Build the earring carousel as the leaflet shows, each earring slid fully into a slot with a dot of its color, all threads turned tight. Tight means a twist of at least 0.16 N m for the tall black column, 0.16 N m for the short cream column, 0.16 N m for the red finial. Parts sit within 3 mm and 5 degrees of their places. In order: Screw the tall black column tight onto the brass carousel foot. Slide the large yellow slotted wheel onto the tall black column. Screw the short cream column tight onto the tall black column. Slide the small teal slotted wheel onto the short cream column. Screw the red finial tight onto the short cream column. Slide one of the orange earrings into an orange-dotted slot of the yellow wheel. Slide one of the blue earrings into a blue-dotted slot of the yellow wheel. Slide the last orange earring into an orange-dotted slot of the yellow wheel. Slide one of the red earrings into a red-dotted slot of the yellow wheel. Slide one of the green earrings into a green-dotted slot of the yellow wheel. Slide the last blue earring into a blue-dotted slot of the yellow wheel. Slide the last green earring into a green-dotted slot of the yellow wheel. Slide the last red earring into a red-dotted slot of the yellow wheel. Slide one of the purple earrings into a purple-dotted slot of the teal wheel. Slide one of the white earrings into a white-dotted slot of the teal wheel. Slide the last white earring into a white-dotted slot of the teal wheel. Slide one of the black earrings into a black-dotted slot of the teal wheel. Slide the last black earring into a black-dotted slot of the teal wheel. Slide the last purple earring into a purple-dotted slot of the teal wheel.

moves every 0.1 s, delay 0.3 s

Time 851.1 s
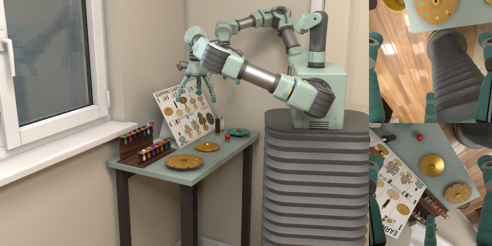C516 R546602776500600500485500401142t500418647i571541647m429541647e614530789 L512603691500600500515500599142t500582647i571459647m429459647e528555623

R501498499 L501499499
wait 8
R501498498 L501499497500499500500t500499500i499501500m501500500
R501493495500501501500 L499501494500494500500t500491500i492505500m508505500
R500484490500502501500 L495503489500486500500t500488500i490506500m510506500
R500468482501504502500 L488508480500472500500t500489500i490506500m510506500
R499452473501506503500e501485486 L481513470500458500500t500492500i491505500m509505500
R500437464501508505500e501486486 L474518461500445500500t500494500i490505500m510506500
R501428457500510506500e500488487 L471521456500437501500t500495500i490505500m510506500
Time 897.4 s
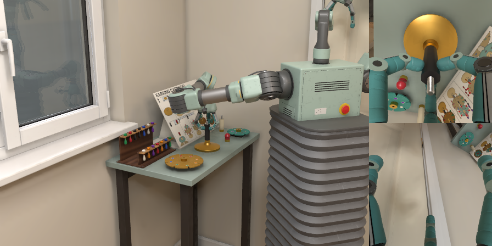C516 R663531745490591541416470545142t500418647i571541647m429541647e730511718 L526661765500600500401500487020t500519631i515490632m484492631e495609703

L500500499500575500500
L500500499500575500500
L500500499500575500500
L500500499500575500500
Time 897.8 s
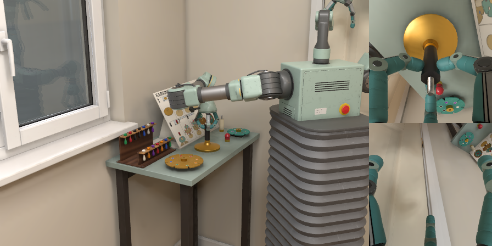C516 R663531745490591541416470545142t500418647i571541647m429541647e730511718 L526661765500600500423500564020t500519631i515490632m484492631e494605703

L500500499500575500500
L500500500500575500500t500491495i486512488
L500500500500576500500
L500500500500576500500
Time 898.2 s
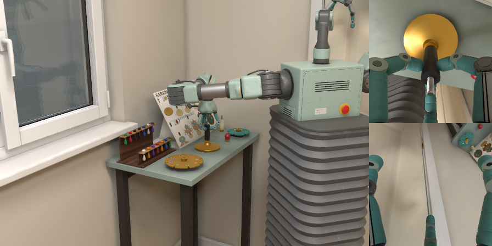C516 R663531745490591541416470545142t500418647i571541647m429541647e730511718 L526661765500600500494500600020t500519631i515490632m484492631e494602703

L500500500500576500500
L500500500500575500500
L500500500500575500500
L501500500500573499500
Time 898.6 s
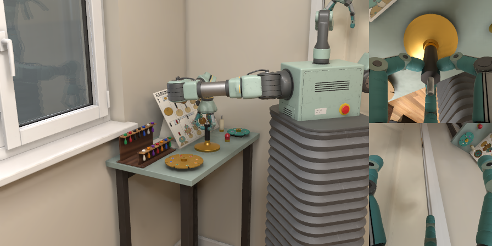C516 R663531745490591541416470545142t500418647i571541647m429541647e730511718 L526661765500600500569500572020t500519631i515490632m484492631e493598703

L501500500500564500500
L501500500500552500500
L501499500500543500500
L501499500500538500500
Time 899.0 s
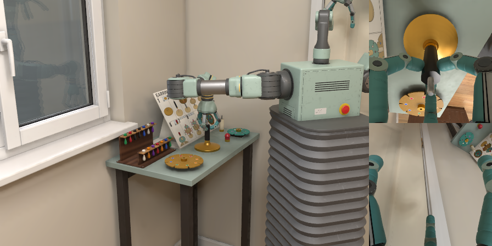C516 R662531745490591541416470545142t500418647i571541647m429541647e730511718 L525661765500600500600500502020t500519631i515490632m485492631e493595703

L501499500500537500500i486513488m515505490
L501499500500537500500
L501499499500537500500
L501499499500537500500
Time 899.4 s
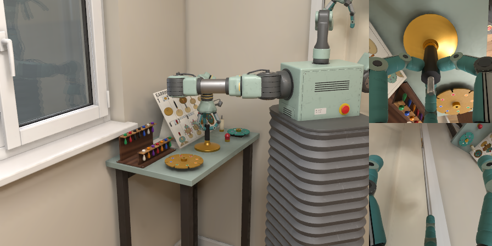C516 R662531745490591541416470545142t500418647i571541647m429541647e730511718 L525661765500600500591500458020t500519631i515491632m485492631e493594703

L501499499500537500500
L501499499500536500500
L501499499500529500500m517503490
L501499499500522501500
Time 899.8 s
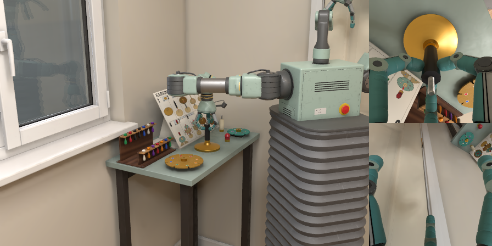C516 R662531745490591541416470545142t500418647i571541647m429541647e730511718 L525661765500600500567500426020t500519632i514490632m484493631e493593704

L501499499500516501500i488516488
L501499499500514500500
L501499499500496500500i489517488m518501490
hold
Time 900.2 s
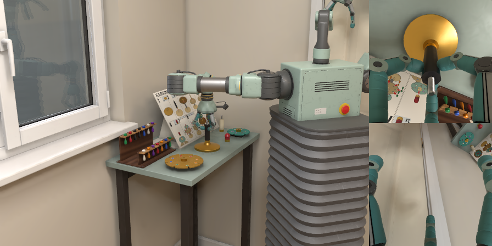C516 R663531745490591541416470545142t500418647i571541647m429541647e730511718 L526661766500600500544500410020t500519632i514488632m483494631e493592704

L501499499500491500500
hold
hold
Lt500494497i492509494m509502495
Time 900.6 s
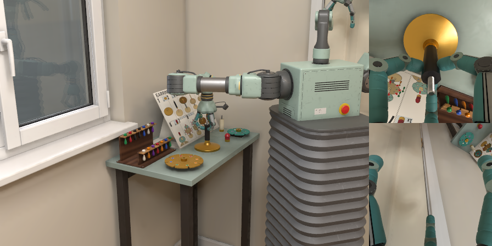C516 R662531745490591541416470545142t500418647i571541647m429541647e730511718 L525661765500600500547500412020t500519632i515489632m484493631e493592704

Lt500499500i499501500m501500500
Lt500501500i501499500m499499500
Lt500503500i503499500m498498500
Lt500504500i504499500m497498500
Lt500508501i508497500m494495500
Lt500505500i507498500m494495500
hold
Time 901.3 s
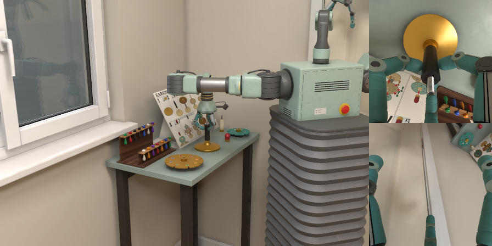C516 R662531745490591541416470545142t500418647i571541647m429541647e730511718 L525661765500600500547500412026t500522632i517488632m482492632e493592704

Lm498498501
Lm499499501
L501495499
L501489499
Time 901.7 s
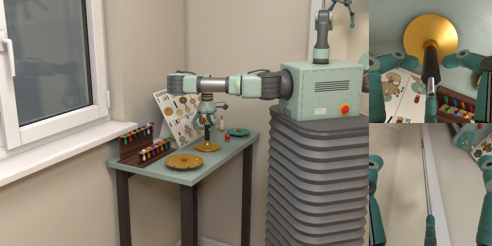C516 R662531745490591541416470545142t500418647i571541647m429541647e730511718 L525661765500600500547500412038t500527632i524486632m476487632e493592704

L501480499
L501471499
L501464499
L500461497500499500500
L497464492500495500500
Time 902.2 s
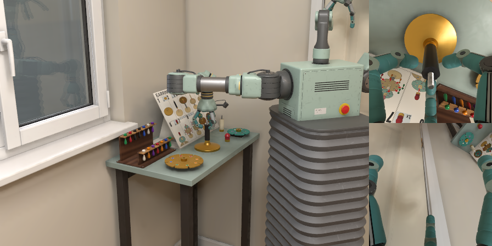C516 R662531745490591541416470545142t500418647i571541647m429541647e730511718 L526657765500600500547500412039t500527632i524486632m476487633e493590704

L492474482500488500500
L486487469500478500500
L479502455500468500500
L473514444500459500500
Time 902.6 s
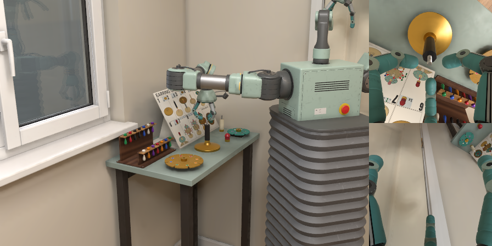C516 R662531745490591541416470545142t500418647i571541647m429541647e730511718 L525646764500600500551500414039t500527632i524486632m476487633e493586701

L469523435500453500500
L467527431500450500500
L466530429500449500500
L467531430499450500500
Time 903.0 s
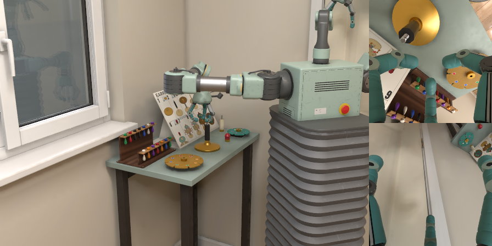C516 R662531745490591541416470545142t500418647i571541647m429541647e730511718 L517649748500600500580500440039t500527632i524486632m476487633e490589683

L467533430499450500500
Re500500501 L470534435499454500500e519504435
L474535444500460501500
L481533458500470501500
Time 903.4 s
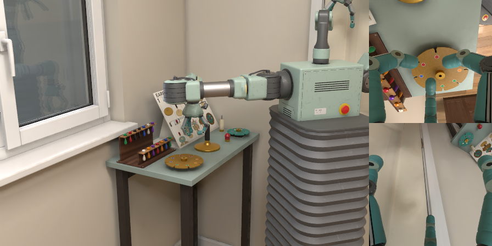C516 R662531744490591541416470545142t500418647i571541647m429541647e730511718 L506659726501600500600499491039t500527632i524486632m476487633e493591658

L489528473500481501500
L495520486500490500500
L498511494
L500504498500498500500
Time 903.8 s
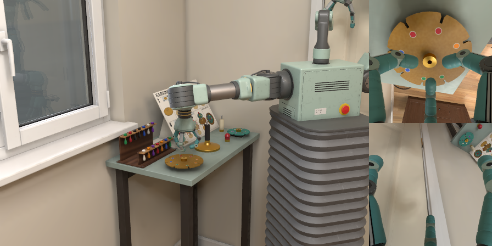C516 R662531744490591541416470545142t500418647i571541647m429541647e730511718 L498670711500600500596500529039t500527632i524486632m476487633e498592643

hold
hold
hold
L502503499
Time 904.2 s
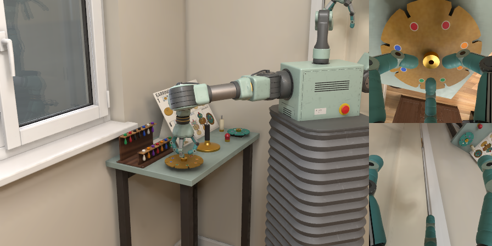C516 R662531745490591541416470545142t500418647i571541647m429541647e730511718 L497673710500600500594500533039t500527632i524486632m476487633e498592643

L502507498
L502512498
L502512498
L502509499
hold
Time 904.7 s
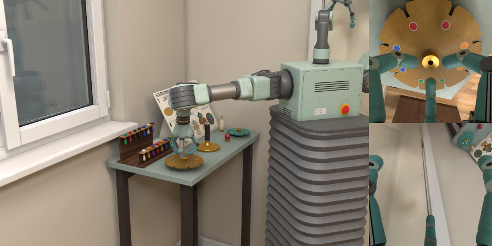C516 R662531745490591541416470545142t500418647i571541647m429541647e730511718 L498675709500600500594500533039t500527632i524486632m476487633e498592643

hold
hold
hold
hold
